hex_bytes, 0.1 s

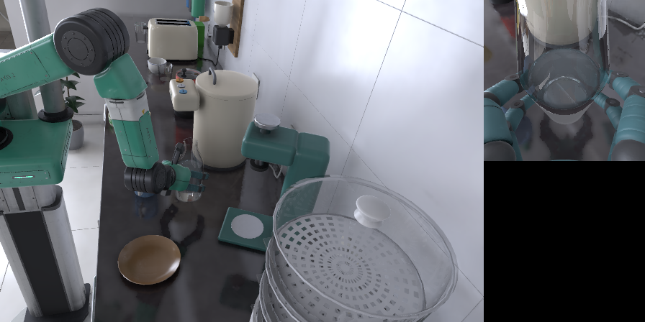R -78 660 814, 31 56 77, 93 0 -37, 79, tips 18 -47 147, 18 48 147, -18 48 147, -18 -48 147. Camera 1622, 7 58 81, 99 -12 0

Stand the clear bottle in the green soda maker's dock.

8008038048008008007EB80081C8018008127FC8008127FC8007EE7FC
